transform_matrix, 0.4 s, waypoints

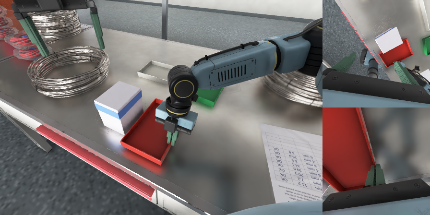R 345 -140 39, -13 12 -98, -71 -70 0, 3. L 483 62 318, 0 0 -100, 0 -100 0, 110. Camera 99 -25 456, 68 -22 -70, -31 -95 0
right matrix: 0.693 -0.710 -0.126 0.345 -0.700 -0.704 0.121 -0.140 -0.175 0.005 -0.985 0.039; gripper: 0.003
left matrix: 1.000 0.002 0.000 0.483 0.002 -1.000 0.000 0.062 0.000 0.000 -1.000 0.318; gripper: 0.110

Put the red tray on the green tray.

right matrix: 0.687 -0.716 -0.125 0.370 -0.706 -0.698 0.121 -0.178 -0.174 0.005 -0.985 0.096; gripper: 0.000
left matrix: 1.000 0.001 0.000 0.483 0.001 -1.000 0.000 0.062 0.000 0.000 -1.000 0.318
